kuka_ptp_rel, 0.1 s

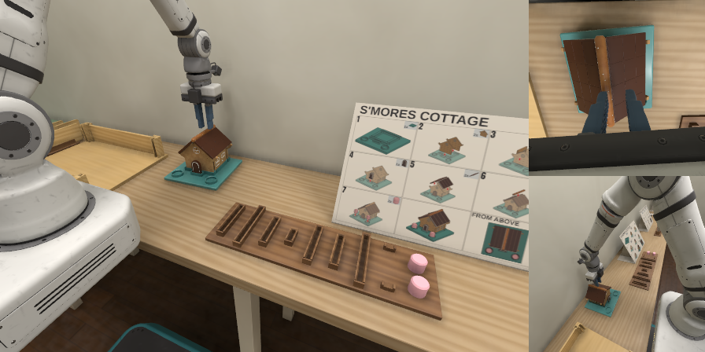R joints 3 27 115 0 38 -6, 530 -22 164, 0 0 -100, 6 -100 0, 21. Torso joints 544. Camera -109 -502 448, 78 35 -52, 40 -92 -1

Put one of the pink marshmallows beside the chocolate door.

PTP_REL {A1 2.56, A2 -0.92, A3 0.92, A4 0.06, A5 -0.10, A6 -2.87}
GRIP(40.1)
